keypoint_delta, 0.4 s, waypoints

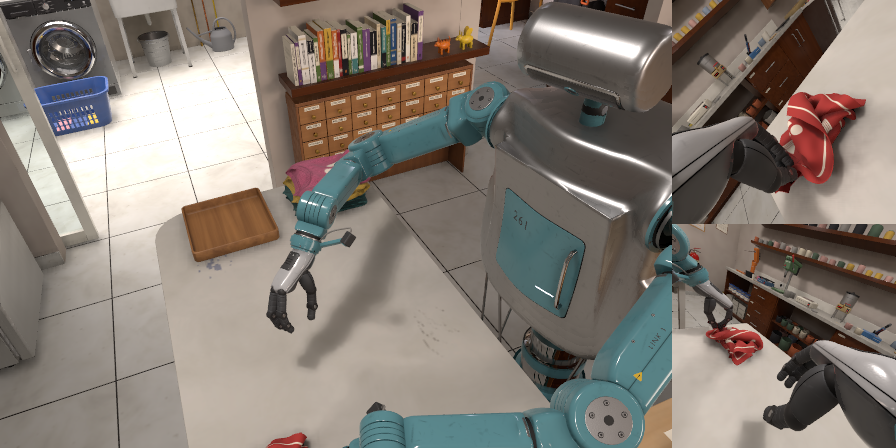R -127 777 703, 12 93 -35, -76 -14 -63, 39, tips 15 20 125, 22 74 125, 4 74 125. L -91 858 376, -2 100 -1, 100 2 7, 0, tips 15 -40 124, 19 -56 124, 5 -54 123. Base. Camera 899, -4 61 79, 100 7 0

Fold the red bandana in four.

R501500500495501498502502503t500500500i500500500m500500500 L495459506504500502504501502t504473487i501517493m500506498 B500500500
